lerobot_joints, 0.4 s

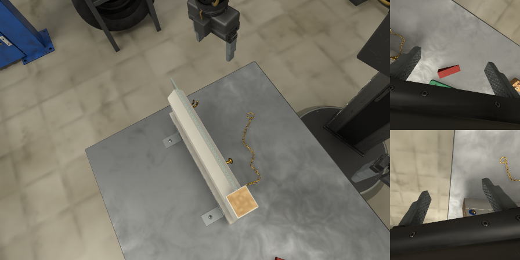R joints -14 138 10 124 -54 33 142, 390 -437 177, 0 0 -100, -5 100 0, 89. L joints 137 5 -112 101 -63 43 -173, 455 38 228, 0 0 -100, 0 100 0, 110. Torso joints 654. Camera 686 -121 691, -19 -34 -92, -71 69 -11
{"right_j1.pos": -13.6, "right_j2.pos": 138.1, "right_j3.pos": 10.2, "right_j4.pos": 123.6, "right_j5.pos": -53.8, "right_j6.pos": 32.7, "right_j7.pos": 142.2, "right_grip.pos": 81, "left_j1.pos": 137.1, "left_j2.pos": 4.7, "left_j3.pos": -112.0, "left_j4.pos": 100.9, "left_j5.pos": -62.9, "left_j6.pos": 42.8, "left_j7.pos": -172.5, "left_grip.pos": 100, "t1.pos": 654.2}

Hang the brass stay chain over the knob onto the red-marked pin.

{"right_j1.pos": -29.3, "right_j2.pos": 136.4, "right_j3.pos": 28.3, "right_j4.pos": 130.9, "right_j5.pos": -55.7, "right_j6.pos": 22.4, "right_j7.pos": 137.8, "right_grip.pos": 52, "left_j1.pos": 137.1, "left_j2.pos": 4.8, "left_j3.pos": -112.0, "left_j4.pos": 101.0, "left_j5.pos": -62.9, "left_j6.pos": 42.8, "left_j7.pos": -172.5, "left_grip.pos": 100, "t1.pos": 654.2}
